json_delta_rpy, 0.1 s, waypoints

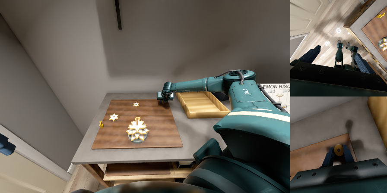R 530 -488 28, 41 -28 -87, -59 -81 -1, 29. L 356 217 290, 0 0 -100, 0 -100 0, 110. Base. Head -32 36. Camera 103 -47 512, 68 -43 -59, -54 -84 0

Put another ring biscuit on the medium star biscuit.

{"right": {"position": {"x": 0.0, "y": 0.0, "z": 1.0}, "rotation": {"roll": 0.1, "pitch": 0.0, "yaw": 0.3}, "grip": 0.25}, "base": {"forward": 0.3, "left": 0.4, "turn_left": 0.0}, "head": {"pan": 1.1, "tilt": 0.2}}
